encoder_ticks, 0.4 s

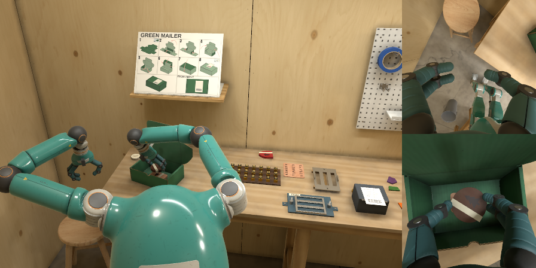R joints 136 22 -90 71 -94 97 23, 578 39 899, 32 -34 -88, -63 -78 7, 58, tips 0 -39 145, 12 32 147, -12 39 147. L joints 140 106 -91 125 -77 90 -28, 436 340 960, 19 4 -98, 25 -97 1, 51, tips 0 35 132, 12 -33 132, -12 -33 132. Torso joints 347. Base. Camera -920 -23 1863, 88 -9 -47, -11 -99 -2
3597,2297,1020,2851,981,3154,2312,58,0,-39,145,12,32,147,-12,39,147,3645,3256,1012,3467,1175,3071,1728,51,0,35,132,12,-33,132,-12,-33,132,347,0,0,2048

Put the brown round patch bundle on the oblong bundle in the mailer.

3556,2285,999,2854,949,3115,2328,43,0,-25,143,12,23,145,-12,25,145,3645,3256,1012,3467,1175,3070,1728,51,0,34,132,12,-33,132,-12,-33,133,347,0,0,2048
